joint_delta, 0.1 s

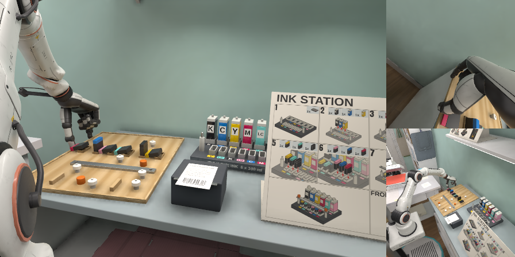R joints -36 43 75 -50 44 42, 722 385 23, 1 -12 -99, 100 10 0, 63, tips 24 9 177, 22 124 178, 9 62 99, -14 58 88, -30 57 80. Torso joints 472. Base. Camera -72 -251 347, 93 23 -28, 24 -97 2

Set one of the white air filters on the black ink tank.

R510502496498506502502t497499500i499502500m500500502r500500502l501500501 B500500500
